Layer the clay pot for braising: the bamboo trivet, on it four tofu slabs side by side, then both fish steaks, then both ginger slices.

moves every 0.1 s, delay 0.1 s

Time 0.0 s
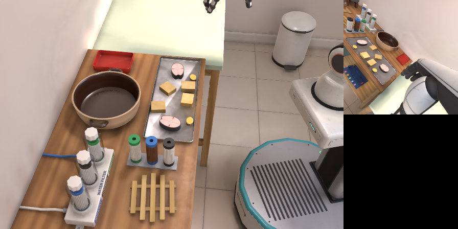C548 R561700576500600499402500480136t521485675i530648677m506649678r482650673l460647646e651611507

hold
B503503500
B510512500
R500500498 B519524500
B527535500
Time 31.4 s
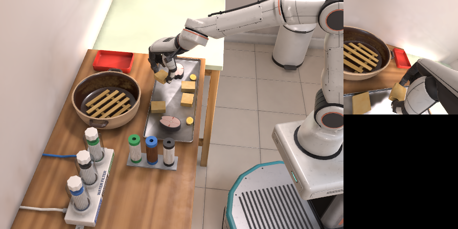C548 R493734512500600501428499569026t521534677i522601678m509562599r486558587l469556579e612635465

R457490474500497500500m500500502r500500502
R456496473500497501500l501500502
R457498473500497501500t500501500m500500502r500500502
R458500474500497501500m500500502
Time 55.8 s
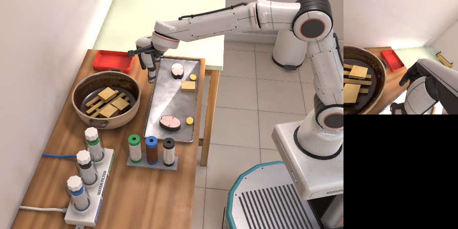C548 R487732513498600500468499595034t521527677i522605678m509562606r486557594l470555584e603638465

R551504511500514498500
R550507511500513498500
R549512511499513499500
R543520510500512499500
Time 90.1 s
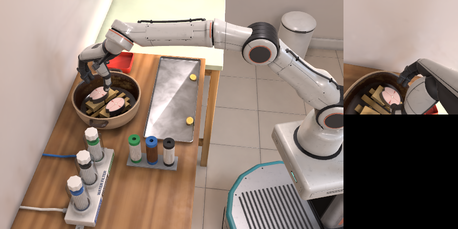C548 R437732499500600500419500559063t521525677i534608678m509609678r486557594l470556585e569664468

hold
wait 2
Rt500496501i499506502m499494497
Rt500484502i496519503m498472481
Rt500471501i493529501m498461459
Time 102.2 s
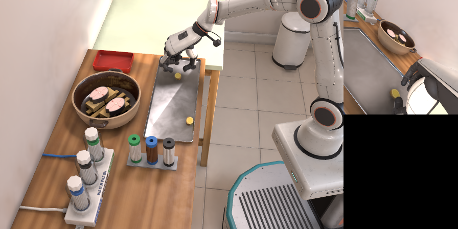C548 R511754538497600499401497484022t524537654i524597657m509562605r486557594l470555584e609640486

R500502498500505500500
R500504498500507500500
R501505498500508501500
R500504499501506501500
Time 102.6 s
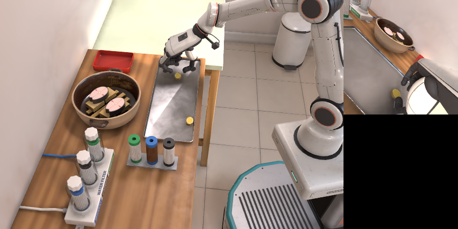C548 R510756538497600499400497493021t524537654i524597657m509562605r486557594l470555584e610639485

R500504499501504500500
R500505499
R501505499
R501505499
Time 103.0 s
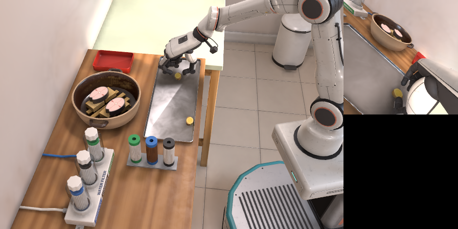C548 R510758538497600500400497497021t524537654i524597657m509562605r486557594l470555584e609639485

R501505499
R501505499
R501505500
R500505500
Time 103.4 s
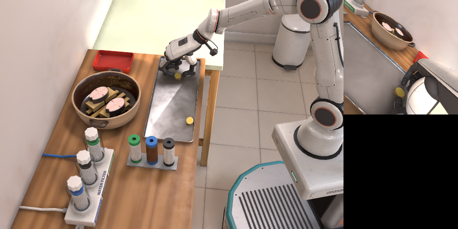C548 R510761538497600500400497497021t524537654i524597657m509562605r486557594l470555584e609640486

R500505499
R501505499
R501499499
Rt500500501i500501501
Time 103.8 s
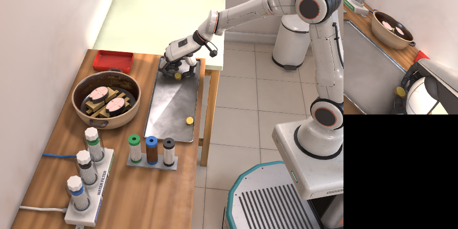C548 R510762538497600500400497497021t524537654i524596656m509562605r486557594l470555584e608640486

hold
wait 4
Rt501503500i500497500
Rt501508500i501491500
Rt500512500i501488500
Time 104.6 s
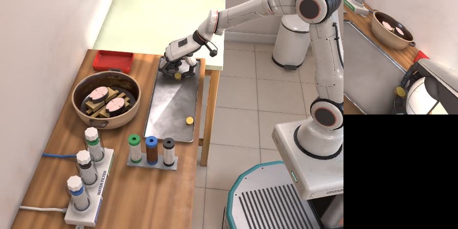C548 R510761538497600500400497497016t524540655i524593657m509562605r486557594l470555584e608640486

Rt500509500i500495500
Ri501495500
Rt500495499i500497499m500500499r500500499l500500499
Rt501496499i501495499m500500496r500500496l500501497
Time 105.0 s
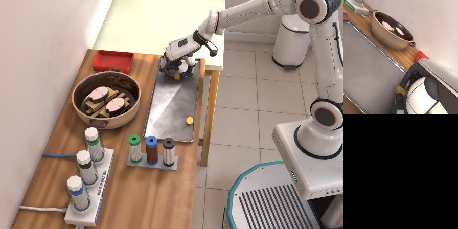C548 R510761538497600500400497497008t524545655i525588657m509562605r486557594l470555584e608640486

Rt501499499i501495499m500500495r500500496l500500496
Rm500500496r500500496l500501497
Rt500503499i500496499m500500497r500501497l500501497
Rr500501497
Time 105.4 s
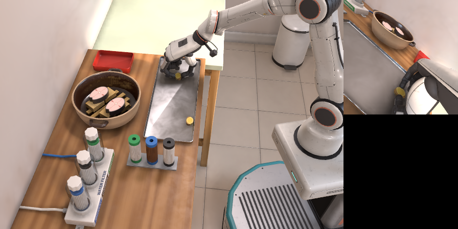C548 R510761538497600500400497497010t525542654i526585657m509562599r486557589l470557580e608640486

hold
hold
R501499500t500502500r499501500l501500501
R501493500m500500501r499500501
R501487499i500498500l501499501
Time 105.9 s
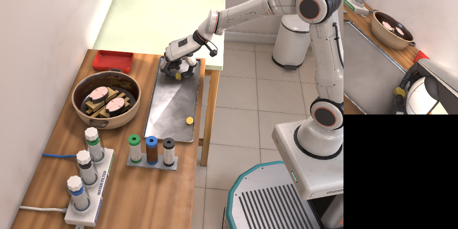C548 R510761538497600500400497497009t524543655i525584657m509562598r486558588l470557579e609640485

R501484499m500500502r500500501l500499501
R500485499r500500501
R500490500t500502500i500498499
Ri500498499m500500501r500500501l501500501
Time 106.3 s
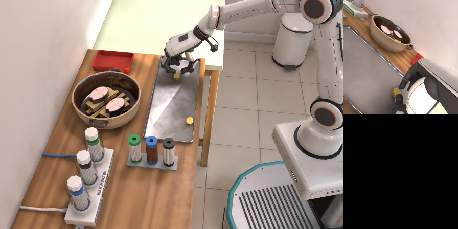C548 R510755538497600500400497497006t524545654i525583657m509562600r486557589l469556580e611639484

Rt500503500i500501500m500500506r500500505l501499504
Rt500502500i500501500m500500505r500500504
Rm500501502r500500501l500500501
Rm500501498
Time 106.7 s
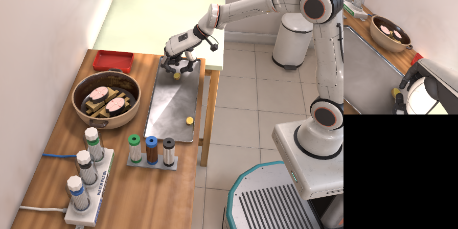C548 R510755538497600500400497497005t525547655i526584657m509562605r486557593l470555584e611639484

R501491499500501500500t500499500i500501500m500500499
R501480499500504500500t500495500i499507500m500500501r500500501l501500501
R499480500500506500500t499491500i498512500m500500502r500500502
R497491500500506500500t499491501i498511500
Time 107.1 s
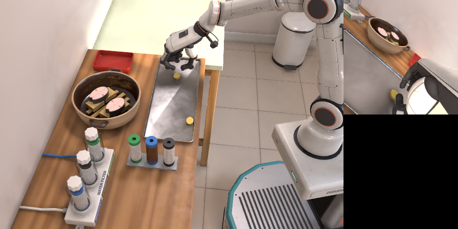C548 R510749538497600500400497502013t524542655i525590657m509562604r486557593l470556584e613637481

R497505500500506500500t499494500i499506500l500500501
R499514499500504500500t500498500
R501513499500502500500
R501505500
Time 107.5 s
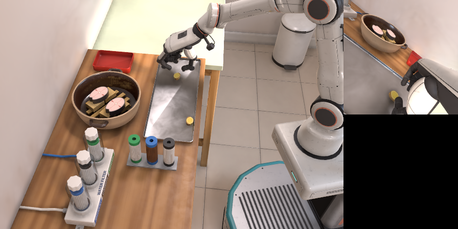C548 R509753538497600500400497508021t524536655i524596657m509562605r486557594l469556585e612638481

hold
hold
R501500499
hold
R501500499500501500500
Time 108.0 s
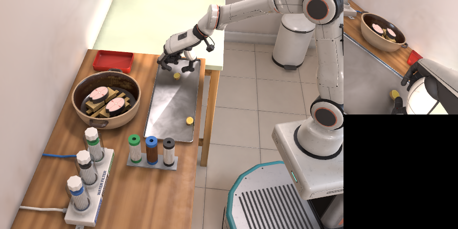C548 R509754538497600500400497508021t524537655i524596657m509562605r486557594l469556585e612638481

R501501499501505500500
R501503499501508501500
R501504499500510501500
R501504499500510500500
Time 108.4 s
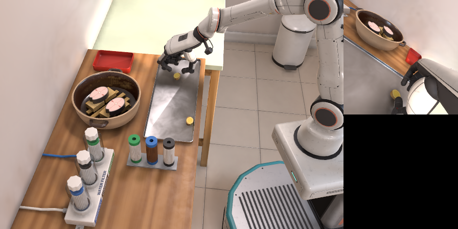C548 R510755538497600500402497519021t524537655i524596657m509562605r486557594l469556585e612637480

R500504499501507500500
R500504499501504500500
R501504499
R501504500
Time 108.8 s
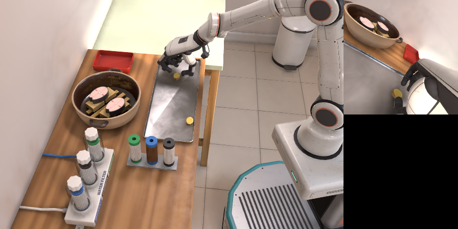C548 R510757538497600501404497526021t524537655i524596657m509562605r486557594l469556585e612637479

R500505499
R500505499
R501504499
R501504500
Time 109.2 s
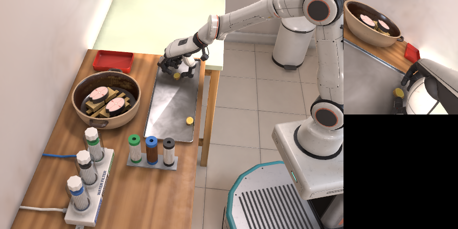C548 R510760538497600501404497526021t524537655i524596657m509562605r486557594l469556585e611637480

R501505500
R501505500
R501505499
R500504499
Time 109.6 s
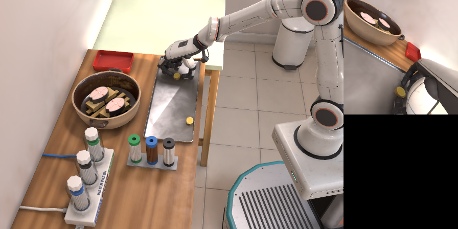C548 R510762538497600502404497526021t524537654i524596656m509562605r486557594l469556585e610638481

R500499499
hold
hold
hold
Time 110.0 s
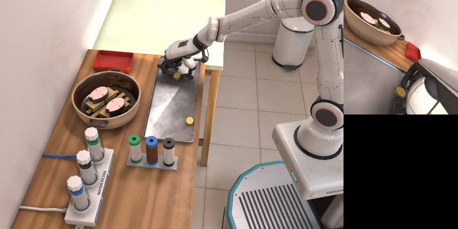C548 R510762538497600501404497526021t524537655i524597657m509562605r486557594l469556585e610638481

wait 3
Rt500504500i500497500
Rt501510500i501492500
Rt501512500i502488500
Rt500501499i500499499m500500499r500500499l501500499
Rt500499499i500501499m500500496r500500496l501501497
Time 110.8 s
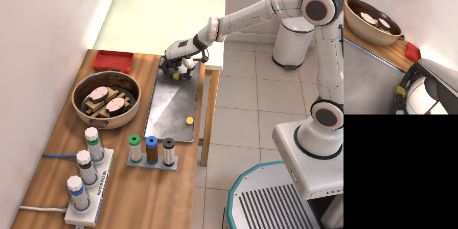C548 R509761538497600501404497526009t524545655i525589657m509562605r486557594l470556585e610638481

Ri500500499m500500495l501500496
Rt500501500m500500496r500500496l500500496
Rm500500497r500501497l500501497
Rt500502500i500499500r500501497
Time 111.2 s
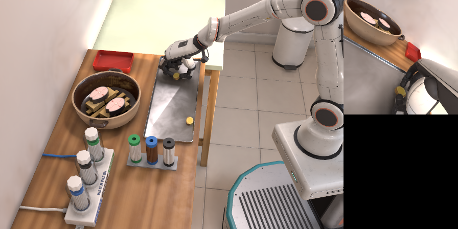C548 R510762538497600501404497526010t524544654i525589656m509562599r486557588l470556580e610638481

Rm500500498
hold
Ri500498500
R501499499
hold
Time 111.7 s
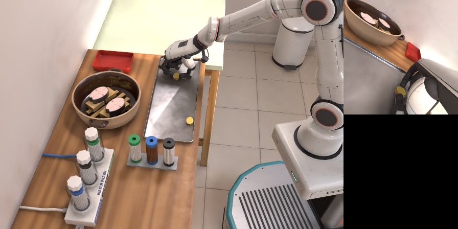C548 R510761538497600501404497526009t524545654i525589656m509562597r486558587l470557579e610638480

R500500499t500502500
R500500499
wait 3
R501499499m500500501
R501493499t500501500r500500501l501499501
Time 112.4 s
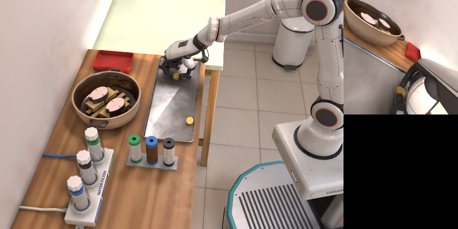C548 R510761538497600501404497526008t524546654i525589656m509562597r486558587l470557579e610638480

R501487500m500500502
R500484500r500500502
R500485500m500500502l500500501
R500490499
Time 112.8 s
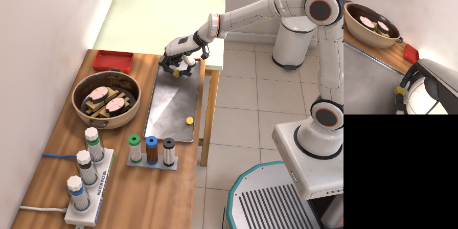C548 R509756538497600501404497526008t524546655i525588656m509562599r486558589l470556580e613637478

R501497500l500500501
hold
Rm499500501r500500501
R500497499
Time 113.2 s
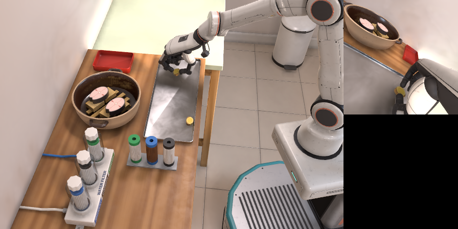C548 R510755538497600501404497526008t524546655i525588656m509562600r486558589l470556581e613636478

R500485499500499500500m500500501
R499472497500497500500
R491463490500495500500
R481465481500494500500
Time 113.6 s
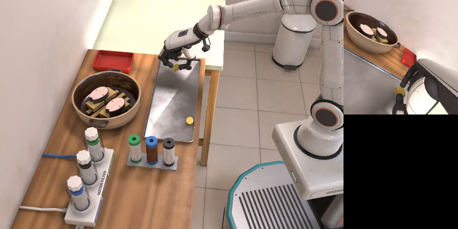C548 R508745536497600501403497522008t524546655i525588656m509562601r486558590l470556581e616635476

R471471474500493500500
R466481469500492500500
R463489466500492500500
R463493465499492500500
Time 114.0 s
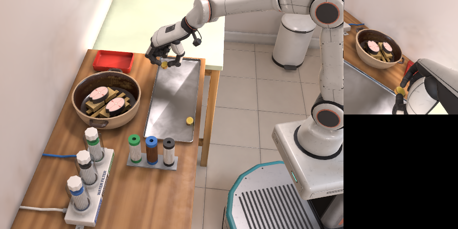C548 R493736523497600502401497511008t524546655i525589656m509562601r486558590l470556581e612636474

R463496464499491501500
R462498464499491501500
R462500465499492501500
R463500466500492501500
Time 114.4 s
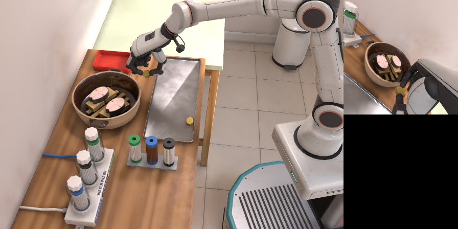C548 R476735508498600501400498498008t524546655i525589656m509562601r486558590l470556581e601640474

R464500465500492502500
R463500465499493502500
R464502466499493501500
R466504469499494501500
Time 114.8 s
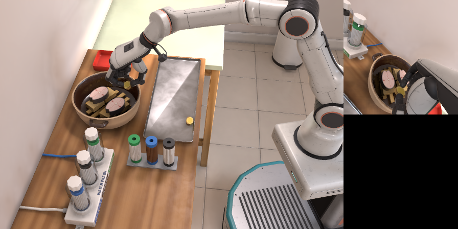C548 R460736493498600500401498487008t524546655i525589656m509562601r486558590l470556581e590646473

R474507476
R483509484500499502500
R493506493
R499502498
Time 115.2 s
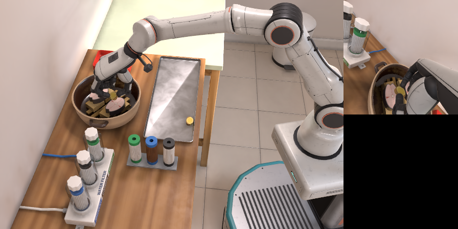C548 R452739485497600501401498483008t524546655i525589656m509562601r486558590l470556581e583651472

R502500500499500501500
hold
hold
hold
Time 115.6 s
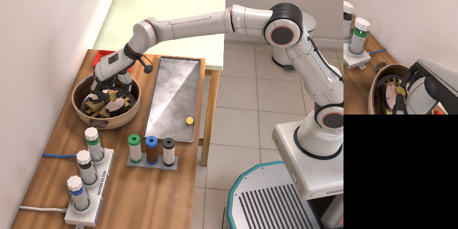C548 R452739485497600500401497483008t524546655i525589656m509562601r486558590l470556581e583651472

hold
hold
R501498501
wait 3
R503509497
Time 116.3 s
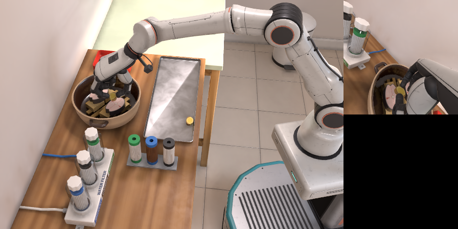C548 R452739485497600500401497483008t524546655i525589656m509562601r486558590l470556581e583651472

R505519495
R505521496
R503515499l501500501
R502508499t500499500i500501500m500500501r499500501
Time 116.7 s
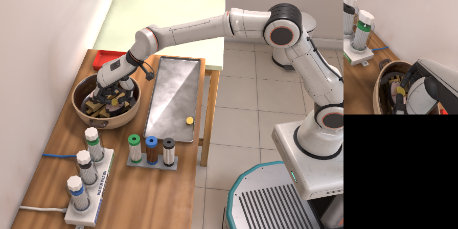C548 R453747484497600500401497483008t524546655i525589656m509562601r486558590l470556581e583651472

R501502499501499500500t500496500i500504500m500500503r500500503l500500502
Rt500494500i499505500r500500503l500500502
R501499500500500500500t500494500i499504500m500500503l500499502
hold
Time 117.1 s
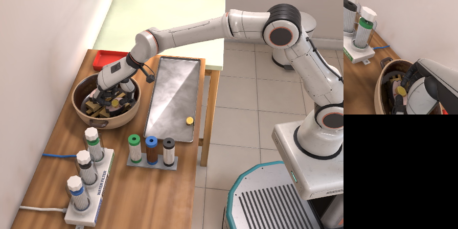C548 R453748484497600500402497483016t524540655i524593656m509562604r486558593l470556584e582651472

Rt500497500
Rt500499500
Rt500501500
hold
Rt500501500
hold
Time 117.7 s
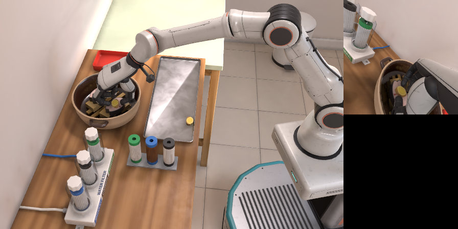C548 R453748484497600500402497483018t524539654i524594656m509562605r486558593l470555584e582651472

hold
R506488499500496500500t500505500i501494500
R515478498500491500500t500511500i501489500
R529478497500487501500t500501500i500499500m500500499
R541486496500484500500t500499500i500501500m500500498r500500499l501500499
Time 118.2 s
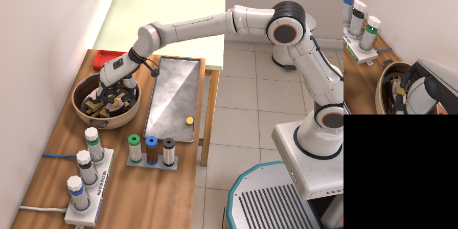C548 R459741483496600500404496471007t524546655i525587657m509561605r486558593l470555584e588647472

R546492495499483499500t500499500i500497500m499500501r500499501l501500500
R545495494499483498500t500503500
R544497495499483498500t500505500l500500501
R544498495499482498500t500501500i500499499
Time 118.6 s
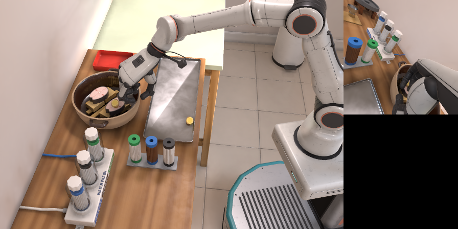C548 R479739480496600499415496448005t524546655i525585657m509561605r486557594l470555584e599640471

R543499495499482498500i500499499m500501499r500501498l500500499
R543501495499482498500t500501500i500498500m500501500r500501500l501500500
R543502495499482498500t500500499i500499500l501500500
R544503495499482498500t500501500i500499500m500500499r500500499l500500499
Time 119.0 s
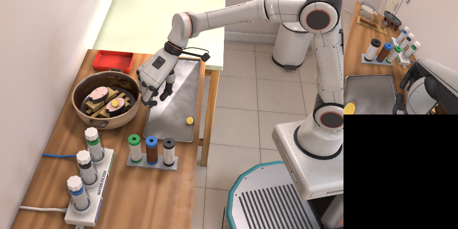C548 R497739478496600498432496427005t524547654i525585657m509562605r486557594l470555584e607637471

R544506495500483498500m500500501r499500500l499500500
R545510495500483497500t500501500i501499499m500500499r499500499l500500499
R542518495499483497500r500500499
R535525496499485498500m500500498r500500498l501501498
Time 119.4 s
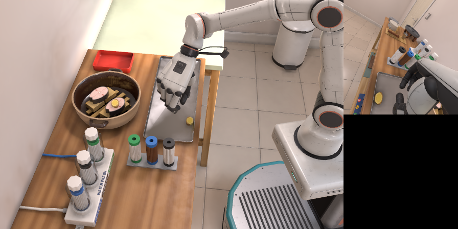C548 R516743476497600497453496412004t524548654i526584656m509562604r486557593l470555583e613635470

R521528498500490498500i499499500
R508525499500495498500m500500499
R502515499r500500499
Rt500502500m500500503r500500503l500499503
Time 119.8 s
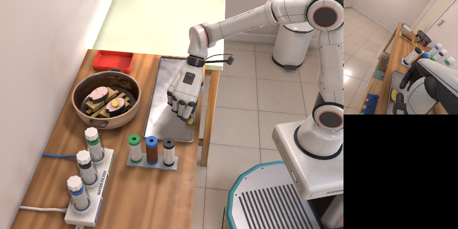C548 R521754475498600497462496408003t524548654i525583656m509561602r486557591l470556582e609636472

R501499500t500501500m500500502r500500502l500499502
Rm500501500r500501500l501500500
Rt500501500m500501501r500500501l500500501
Rl500500501
R500503500
R499508500500502500500
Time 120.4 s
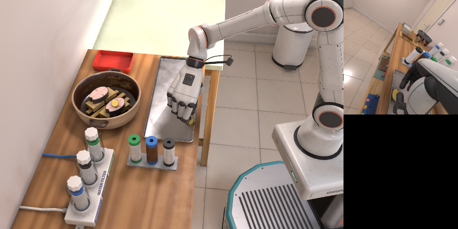C548 R521754475499600497462497408002t524550654i525584656m509562605r486557594l469555585e609636472

R499512500500503500500
R500513500
R500509500
R500504500
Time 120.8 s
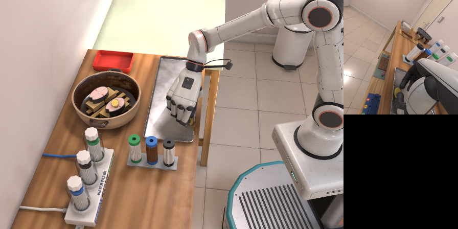C548 R521759475499600497459497409002t524550654i525584656m509562605r486557594l469555585e607637473

R501500500
hold
Rt500500501i500500501
hold
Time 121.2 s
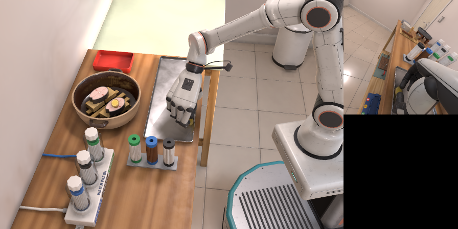C548 R521759475499600497459497409001t524550655i526584657m509562605r486557594l469555585e607637473

hold
R501501500
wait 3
Ri500500499
R500500500501501500500t500499500
R498500500
R495500501500500500500
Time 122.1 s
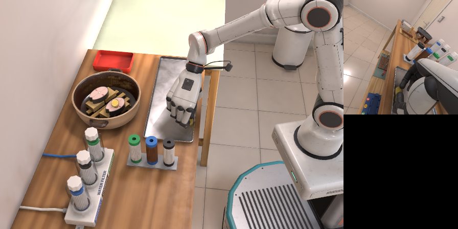C548 R520759475499600498458497409002t524550655i526584656m509562605r486557594l469555585e607637473

R492500502
R489500503
R487500503i500500501
R486500503
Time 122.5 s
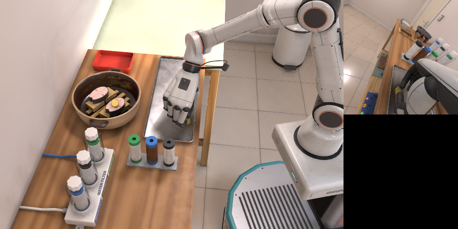C548 R516759476499600497459497409002t525550654i526584656m509562605r486557594l469555585e603639474

R486500502
R485500503
R485500503
R485500503
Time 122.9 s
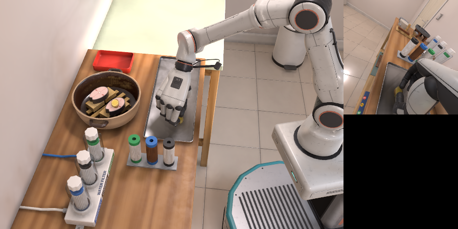C548 R509759478499600497459497409002t525550654i526584657m509562605r486557594l469555585e598642476

R486500503i499500500
R487500503t499500501
R489500503
R492500502
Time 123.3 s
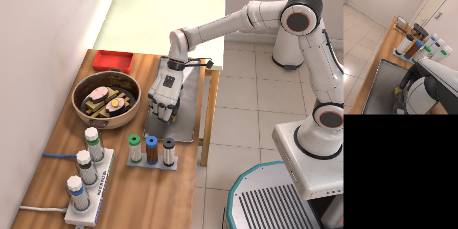C548 R503759479499600497459497409002t524550655i525584657m509562605r486557594l469555585e594644477

hold
Ri500499500
R501500500
hold
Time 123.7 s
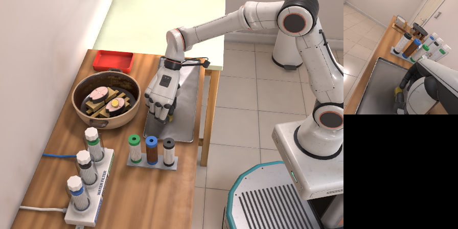C548 R501759479499600497459497409001t524550655i525583657m509562605r486557594l469555585e593645478

R501499500500501500500t500499500
R501497500500508500500
R501494500500514501500t500496500i499503500
R501492500500517501500t501491500i499509500
R501492500500518501500t500487501i498513499
